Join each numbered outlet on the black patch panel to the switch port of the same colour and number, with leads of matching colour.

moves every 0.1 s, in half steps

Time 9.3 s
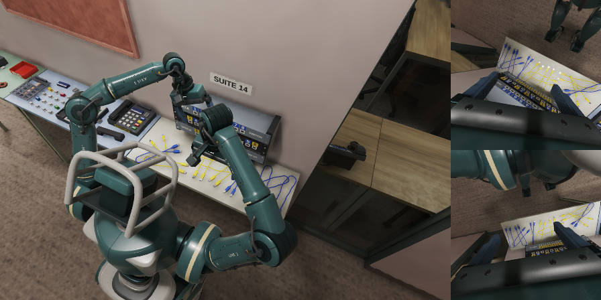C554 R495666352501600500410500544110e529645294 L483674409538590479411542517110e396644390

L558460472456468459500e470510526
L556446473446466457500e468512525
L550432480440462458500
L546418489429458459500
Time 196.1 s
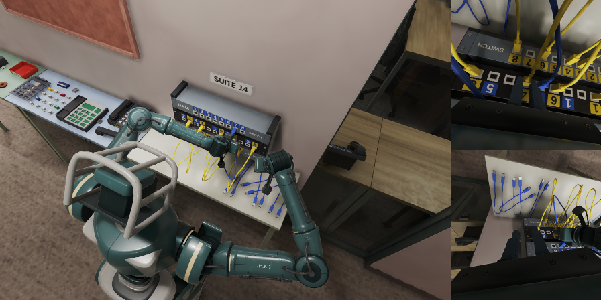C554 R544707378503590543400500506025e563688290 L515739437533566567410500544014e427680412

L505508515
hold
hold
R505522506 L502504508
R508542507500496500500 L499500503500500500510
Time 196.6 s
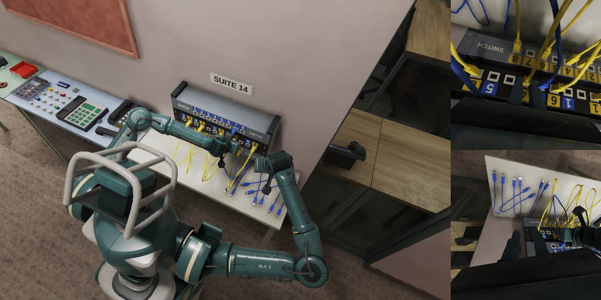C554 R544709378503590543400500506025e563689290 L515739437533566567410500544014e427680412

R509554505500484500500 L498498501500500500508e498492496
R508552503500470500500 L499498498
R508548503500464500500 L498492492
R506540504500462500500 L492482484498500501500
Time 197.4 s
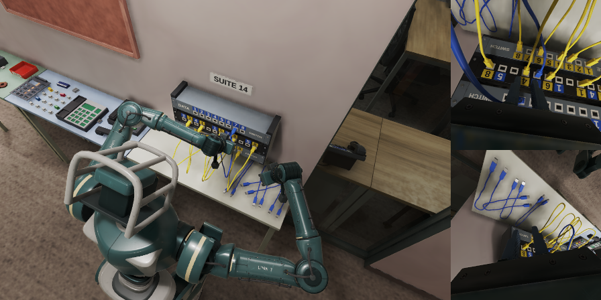C554 R547727380483590540408500460025e565699287 L509726425535570562412500548022e420671410

R504526503501462502500 L457428434485518510500e449460496
R504528503500462500500 L450428442483518511500e443468501
R504526503502464499500 L435432458484520512500
R504526503502464499500 L423438480485520514500
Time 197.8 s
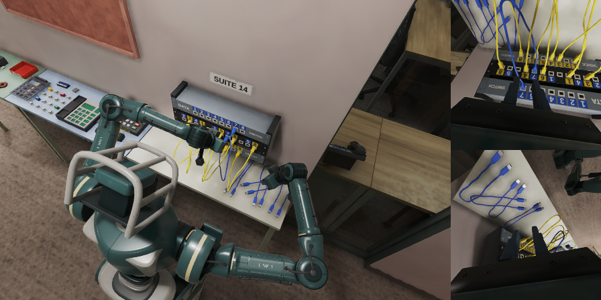C554 R548733380471589535423500436025e566700289 L498711413537579549420500560026e407663411

R503526501500462500500 L413452504485520514500
R503526501500462500500e502490521 L408466525486520511500
R504524503500462500500e502492521 L405478537486518511500
R504522503502462499500e503496525 L401484539488516512500e408522516
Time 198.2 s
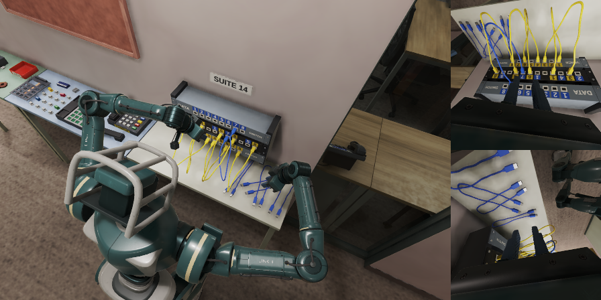C554 R548738381462589525444500417025e566699293 L479703417536587535429501571026e388666416

R503524501500462500500 L401490539492512511500e409524509
R503524501500462500500 L401492539495508507500e409528504
R503524501500462500500 L401496539e411532499
R504522503500464500500 L401498539e410534493
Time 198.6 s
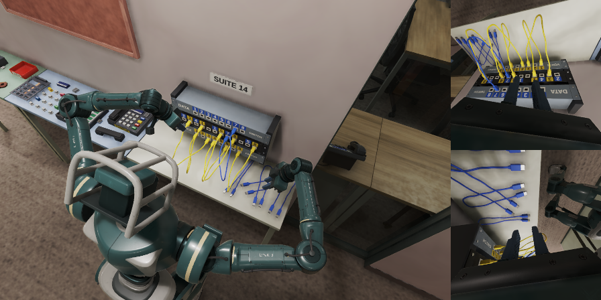C554 R549743381456589514470500405025e567698299 L458701425533590529434500575026e368672417

R503524501500464500500 L401502539e412538487
R503524501500462500500 L401504539e416542483
R503524501500462500500 L404508540e421544479
R503524501500462500500 L404512540e425546474
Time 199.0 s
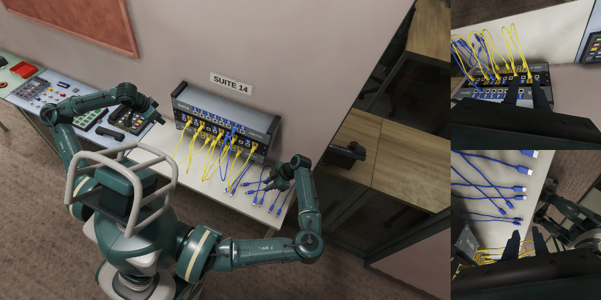C554 R550748381454589501498500400025e567698307 L436702433533590529434500575026e349681413

R504524503501462502500 L403520538e428550471
R504524503501462502500 L408524536
R503524501500464500500 L427522529
R503524501500464500500 L450516520
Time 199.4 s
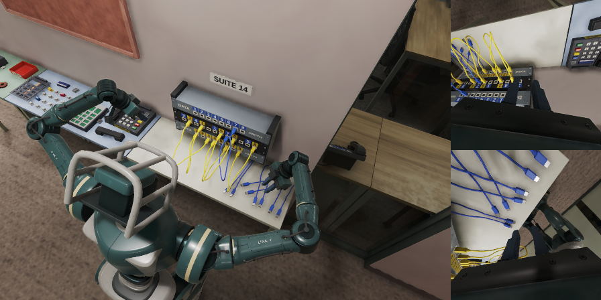C554 R550754382454588488525500403025e566699314 L417707441533590529434500575026e335692407

R503524501500462500500 L476508510
R504526503500462500500 L493502504
R504528503500462500500
R503528501500462500500e492502533
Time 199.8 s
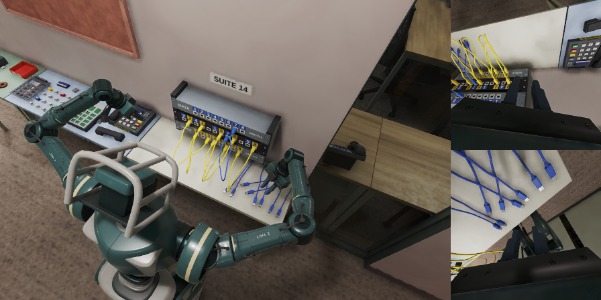C554 R551759382459588476552501414025e565702322 L414708442533590529434500575026e333693406

R505528502500462500500
R505528502500462500500
R503530501500464500500
R504532503500464500500
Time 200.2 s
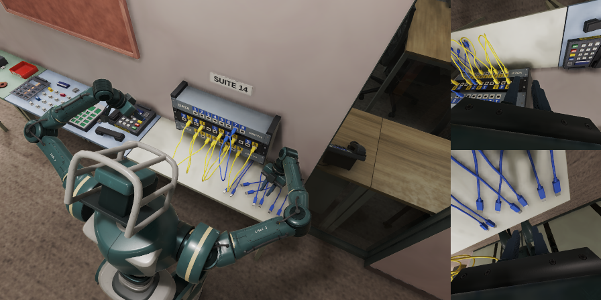C554 R552765382467588465573501432025e563703328 L414708442533590529434500575026e333693406

R505534502500462500500
R505538502500462500500
R506548504500466500500e488510530
R506556504498470501500e487516528
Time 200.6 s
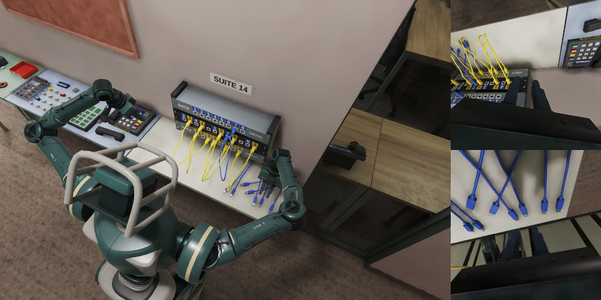C554 R553774383477588457589501454025e561706335 L414708442533590529434500575026e333693406

R505554502500482500500
R503546501
R501528502
hold
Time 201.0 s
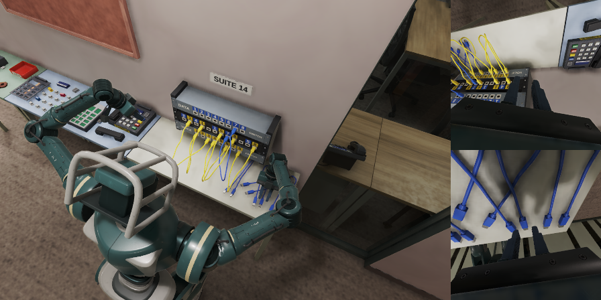C554 R554783383481587455592501462025e560710338 L414708442533590529434500575026e333693406

hold
R500500500
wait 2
R499502494
R497504490
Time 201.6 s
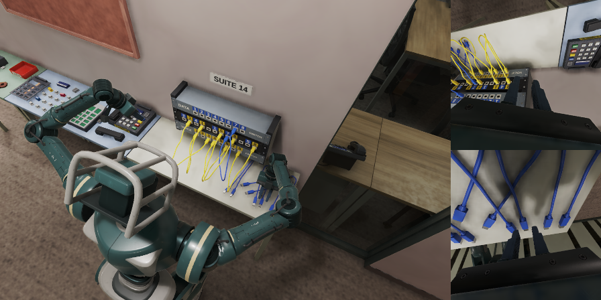C554 R554784383481588456592501462025e560711337 L414708442533590529434500575026e333693406

R498512492499502498500
R500520496
R499526498
R500526500
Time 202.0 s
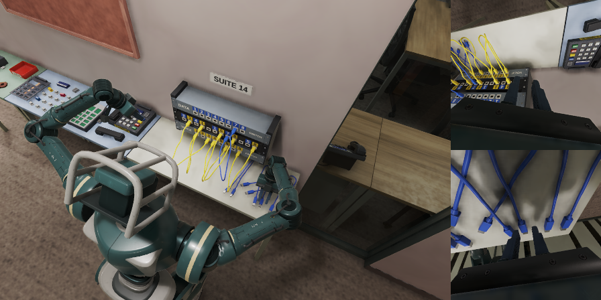C554 R553787382481587455592500461025e560712337 L414708442533590529434500575026e333693406

R500518500
R500512500
hold
hold
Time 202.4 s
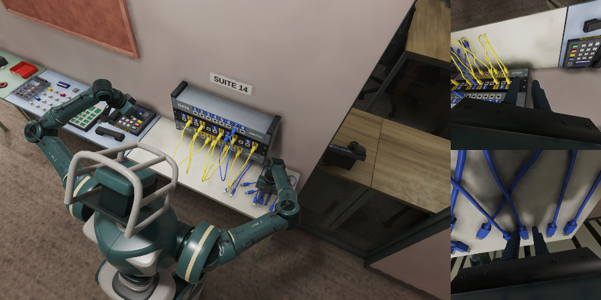C554 R553790382481587455592500461025e560714337 L414708442533590529434500575026e333693406

hold
R500500500500500500474
hold
hold
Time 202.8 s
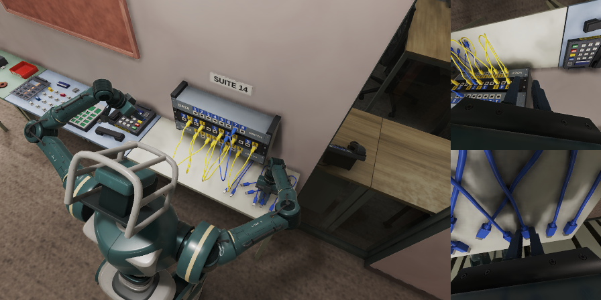C554 R553790382481587455592500461014e560714337 L414708442533590529434500575026e333693406

hold
hold
hold
R500480500 L500500500500500500508
R500456500e505474493
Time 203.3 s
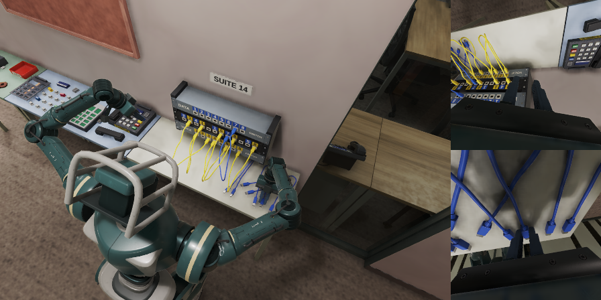C554 R553788382481588456592500461013e560713337 L414708442533590529434500575033e333693406

R499424503500506500500e505458491
R497402504499514498500
R492392506500522500500
R488390508500528500500
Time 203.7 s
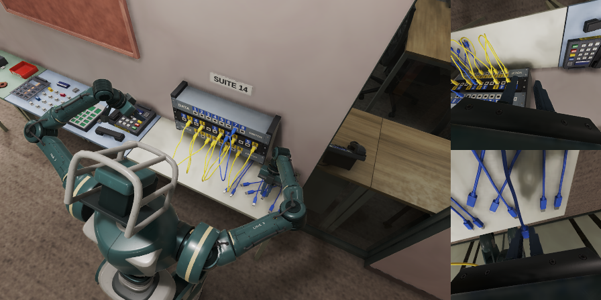C554 R552767383476588458587500450013e561704333 L414708442533590529434500575034e333693406

R486392509498532501500e500456482 L500500500
R486394511498536501500e497456486
R486398511498538501500e497462486
R486402511500538500500e497466486 L504500498
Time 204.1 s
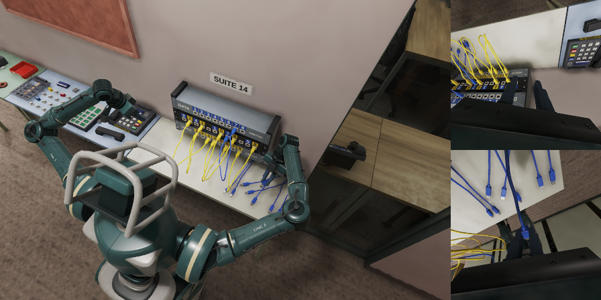C554 R549744385466588466570500429013e561695330 L414708442533590529434500575034e333693406

R486406511500538500500e496466487 L519500493496496500500
R486412511500538500500e495468489 L538500486490488498500
R486416511500538500500e495468489 L557498481484478499500
R486416511501538502500e495468489 L570498475479472497500
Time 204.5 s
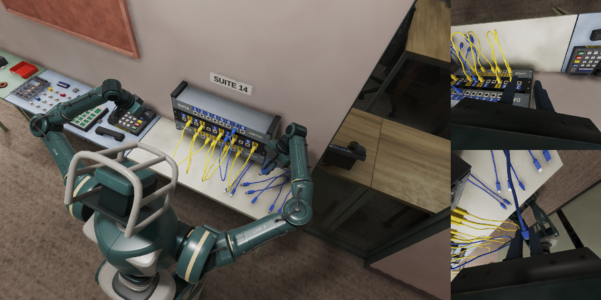C554 R546725388458588477547500412013e560688327 L423707439530592524426507567034e339689409

R487418511501538502500e494470492 L570498475476470496500
R487420511500538500500e491470491 L564500476476470496500
R486422511498538501500e489470492 L558500478477470498500
R486422511498536505500e490474494 L557498479477470498500
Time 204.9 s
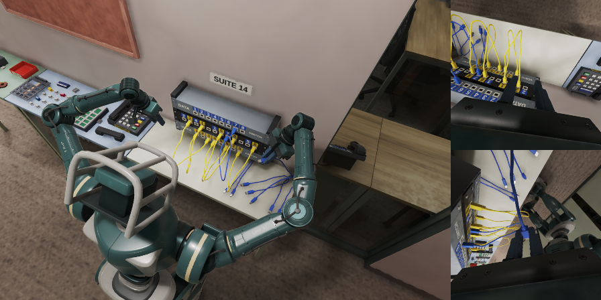C554 R543708390452587490521500402013e558682325 L437707434528595514413519546034e351682415

R487426511500536509500e492476493 L555498480476470496500
R487430511500536513500e492478493 L551500482476470496500
R486430509499534516500 L549500483476468496500
R486430509500532518500 L549498483476468496500
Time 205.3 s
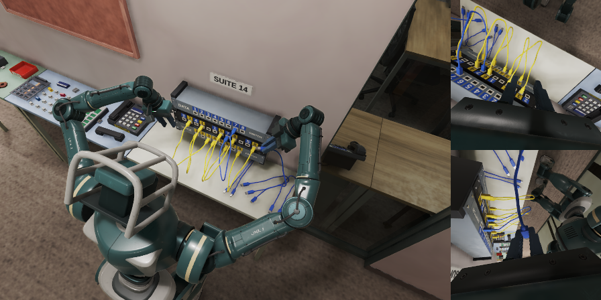C554 R540692392443582503495500400013e557677324 L448707430528596504406527520034e361678418

R489432510502532517500 L548498484478470495500e536484505
R489430510502534519500 L547500482479470497500
R487430511504534518500 L547498482477470498500
R487430511506534517500 L548498484476470496500
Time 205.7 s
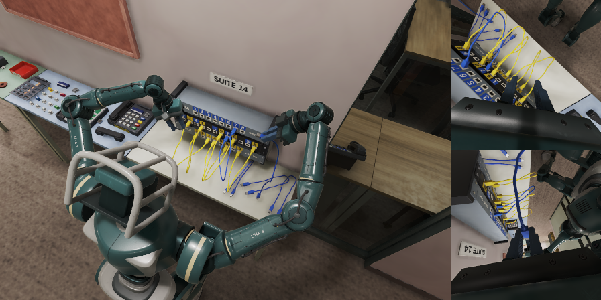C554 R538678394435574520470500405013e556674321 L459707426531595494405530493034e370675419

R487428511507532519500 L546500484476470496500
R486426509509532518500e503496483 L545500483476470496500
R487426511509532518500e504500485 L545498483476470496500
R487424511511532517500e503500488 L548498484478470495500
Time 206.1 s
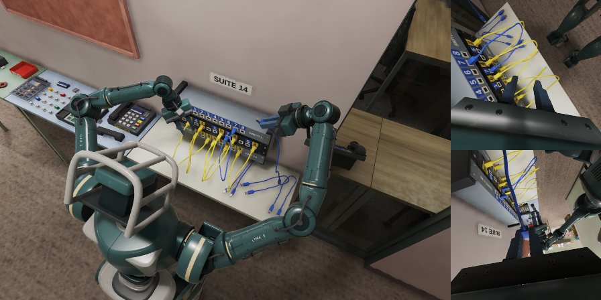C554 R535662396434563540448500415013e556673318 L469707422536592485410529467034e376675421

R486422511511532517500e500500491 L549500483477470498500
R486420511512532516500e498496492 L548500484477470498500
R486418511515532517500e497490488 L549498483476470496500
R484414512517530516500 L551498482476468496500
